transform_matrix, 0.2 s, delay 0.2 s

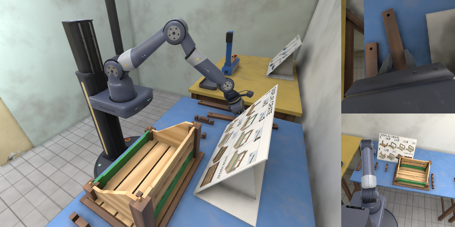R 735 175 779, 60 8 -80, 14 -99 0, 35. Base. Camera 733 -621 1293, -41 72 -56, 88 48 -3
matrix: 0.789 0.138 0.599 0.735 0.112 -0.990 0.081 0.175 0.604 0.003 -0.797 0.779; gripper: 0.035
base: 0.000 0.000 0.000

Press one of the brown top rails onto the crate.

matrix: 0.788 0.139 0.599 0.735 0.112 -0.990 0.082 0.175 0.605 0.003 -0.796 0.859; gripper: 0.000
